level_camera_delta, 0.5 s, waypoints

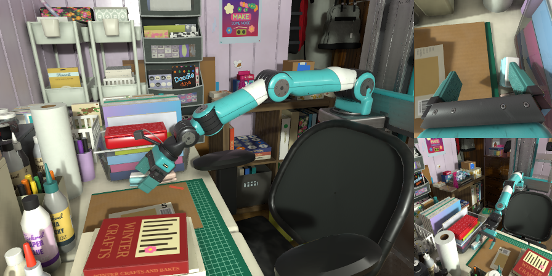R -201 405 762, -71 69 -13, -29 -12 95, 94. Camera 458, -1 35 94, 100 2 0

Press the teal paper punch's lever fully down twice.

R502491501498500498500
